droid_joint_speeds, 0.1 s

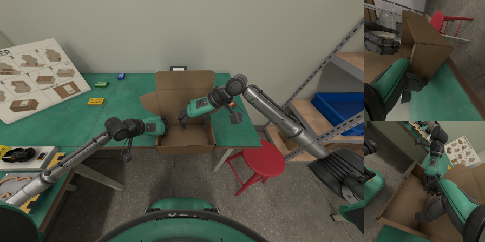R joints 44 39 -43 113 76 -78 -38, 417 -51 907, 7 1 -100, 0 100 1, 69, tips 15 5 124, 21 89 125, 4 89 125, -12 90 122, -27 88 109. L joints 15 47 -34 122 46 -47 -55, 452 110 827, 60 5 -80, -6 100 1, 5, tips 13 -44 123, 21 -64 124, 4 -64 125, -13 -65 121, -28 -66 109. Torso joints 263. Base. Head 0 46. Camera 125 0 1309, 62 0 -79, 0 -100 0

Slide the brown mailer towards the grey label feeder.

[0.01, 0.00, 0.01, 0.00, 0.01, -0.01, 0.00, 0.27, 0.000, 0.000, 0.000, 0.000, 0.000, 0.000, 0.000, 0.000, 0.000, 0.000, 0.000, 0.000, 0.000, 0.000, 0.000, -0.01, 0.01, 0.00, 0.01, 0.00, 0.00, 0.01, 1.00, 0.000, 0.000, 0.000, 0.000, 0.009, -0.002, 0.000, 0.000, 0.000, 0.000, 0.000, 0.000, 0.000, 0.000, 0.000, 0.000, 0.000, 0.000, 0.00, 0.00, 0.00]
